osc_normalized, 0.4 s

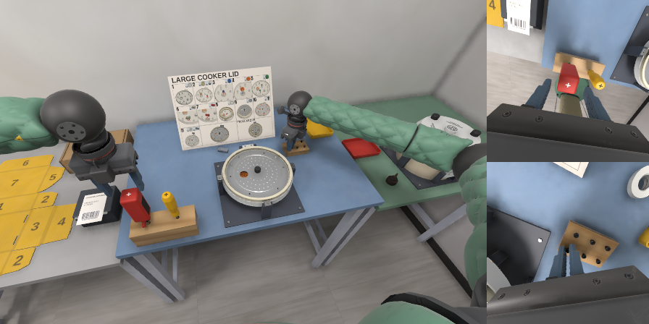R 764 -319 40, 0 1 -100, 63 -78 -1, 8. L 493 214 251, 0 0 -100, 6 -100 0, 62. Base. Head -10 48. Camera 141 -13 688, 66 -11 -74, -17 -99 0

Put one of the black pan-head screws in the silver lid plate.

[-0.044, 0.144, 0.372, 0.001, 0.000, -0.029, 1.00, -0.002, -0.002, 0.001, 0.000, 0.000, 0.000, -0.13, 0.000, 0.000, 0.000, 0.000, 0.000]
